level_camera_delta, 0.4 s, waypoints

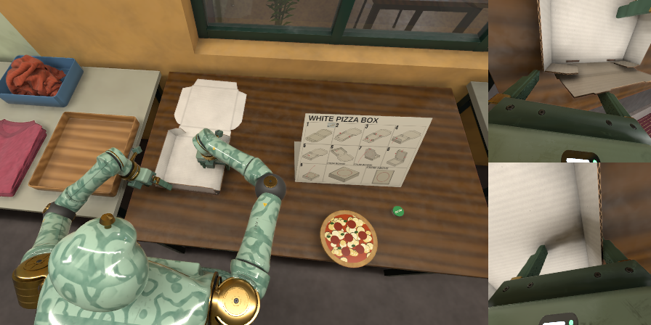R -146 980 450, 4 100 0, 99 -4 -14, 91. L -360 923 346, 40 92 -5, 88 -40 -28, 110. Base. Camera 997, -3 90 43, 100 3 0

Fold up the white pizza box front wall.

R494512498498499496491 L528502512499501498499 B500500500
